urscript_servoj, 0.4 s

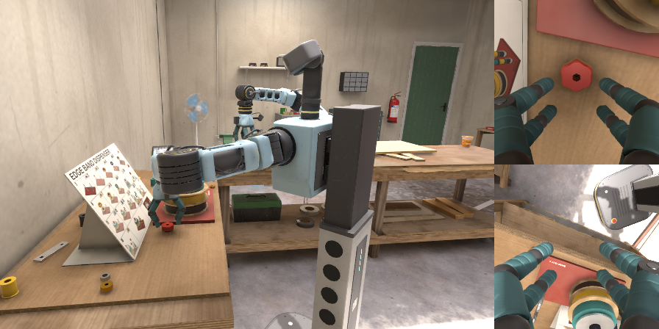R joints 118 36 -94 108 -64 95 94, 401 -94 1071, 0 0 -100, -93 37 0, 50, tips 19 -33 131, 19 33 131, -19 32 131, -19 -33 131. L joints 73 88 -81 123 -95 84 -88, 372 358 882, 0 0 -100, -55 -83 0, 50, tips 19 33 132, 19 -33 131, -19 -32 131, -19 33 131. Torso joints 656. Base. Camera -389 917 1322, 59 -77 -26, -79 -61 2
servoj([2.0659, 0.6277, -1.6486, 1.8819, -1.1251, 1.6517, 1.6352]) # right
rq_move(141) # right
set_thumb([0.019, -0.033, 0.131]) # right
set_index([0.019, 0.033, 0.131]) # right
set_middle([-0.019, 0.032, 0.131]) # right
set_ring([-0.019, -0.033, 0.131]) # right
servoj([1.2777, 1.5358, -1.4094, 2.1504, -1.6512, 1.4660, -1.5409]) # left
rq_move(142) # left
set_thumb([0.019, 0.033, 0.132]) # left
set_index([0.019, -0.033, 0.131]) # left
set_middle([-0.019, -0.032, 0.131]) # left
set_ring([-0.019, 0.033, 0.131]) # left
set_torso([0.656])
set_base([0.000, 0.000, 0.0000])

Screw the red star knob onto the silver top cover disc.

set_middle([-0.019, 0.033, 0.131]) # right
set_ring([-0.019, -0.032, 0.131]) # right
servoj([1.2283, 1.5223, -1.4427, 2.1353, -1.6999, 1.3987, -1.5350]) # left
set_thumb([0.019, 0.033, 0.131]) # left
set_base([0.000, 0.000, -0.0001])
